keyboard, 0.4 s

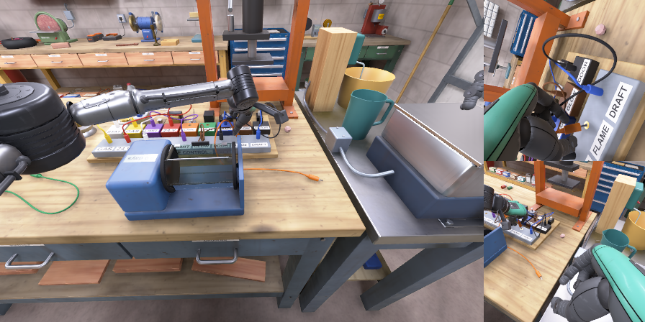R 344 125 254, -47 88 -8, -18 0 98, 10, tips 15 29 124, 15 64 126, 6 44 75, -10 40 66, -21 39 60. L -17 320 519, -35 91 20, -38 6 -92, 9, tips 15 -30 125, 15 -65 125, 6 -43 74, -10 -40 66, -21 -39 59. Base. Head 7 34. Camera 407, -1 66 75, 100 1 0

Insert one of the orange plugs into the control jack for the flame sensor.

L> a5 r7 w2 k3 e1 l11
